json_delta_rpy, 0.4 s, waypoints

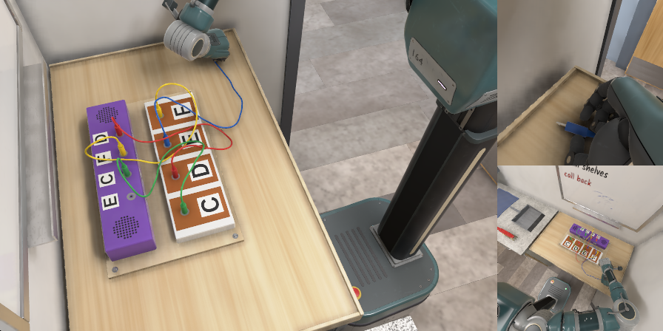R 392 -479 4, 11 -49 -86, -98 -21 0, 10, tips 17 29 106, 18 65 108, 7 43 74, -10 40 66, -21 39 60. Base. Camera 618 459 824, -20 -54 -82, -94 35 -1

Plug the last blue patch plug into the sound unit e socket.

{"arm": {"position": {"x": 0.2, "y": -1.2, "z": -7.4}, "rotation": {"roll": 0.0, "pitch": 0.0, "yaw": 0.1}, "grip": 0.01, "thumb": {"thumb_x": 0.0, "thumb_y": 4.9, "thumb_z": 0.0}, "index": {"index_x": 1.3, "index_y": -9.5, "index_z": 0.1}, "middle": {"middle_x": 0.0, "middle_y": 0.0, "middle_z": 0.1}, "ring": {"ring_x": -0.1, "ring_y": 0.0, "ring_z": 0.0}, "little": {"little_x": 0.2, "little_y": -0.1, "little_z": 0.0}}}
